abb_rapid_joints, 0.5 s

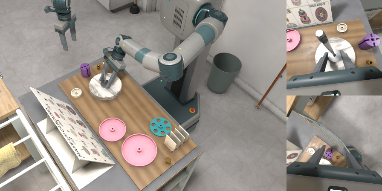R joints 106 33 -102 83 -77 89 -71, 685 -212 193, 0 0 -100, -86 -51 0, 75. L joints 95 20 -107 114 57 -78 102, 628 30 58, 50 0 -87, 0 -100 0, 53. Torso joints 719. Base. Camera 1101 863 1175, -42 -45 -79, -78 62 6
T_ROB_R: MoveAbsJ [106.2,32.9,-101.6,83.5,-76.5,88.8,-71.4], vmax, fine, tool0;
T_ROB_R: g_MoveTo 75.4;
T_ROB_L: MoveAbsJ [94.9,19.7,-107.3,114.2,56.8,-78.3,101.9], vmax, fine, tool0;
T_ROB_L: g_MoveTo 53.1;
Set_torso [718.6];
Set_base [0.0,0.0,0.0];

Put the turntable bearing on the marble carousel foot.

T_ROB_L: MoveAbsJ [94.8,19.7,-107.3,114.1,56.8,-78.4,101.9], vmax, fine, tool0;
T_ROB_L: g_MoveTo 70.1;
